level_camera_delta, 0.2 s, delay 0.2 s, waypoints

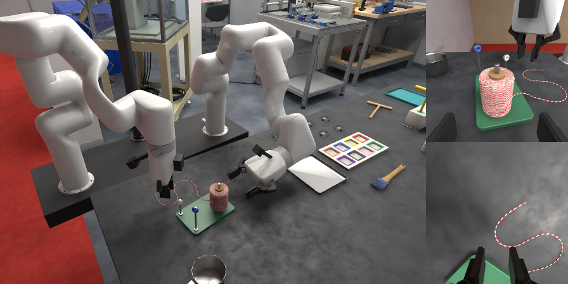R -134 587 621, 0 100 0, 14 0 99, 29. L 90 596 645, -84 26 -47, -49 -1 87, 89. Camera 1484, 1 56 83, 100 -1 0

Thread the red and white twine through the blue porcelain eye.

R500520500500500500489 L480510490500500500495
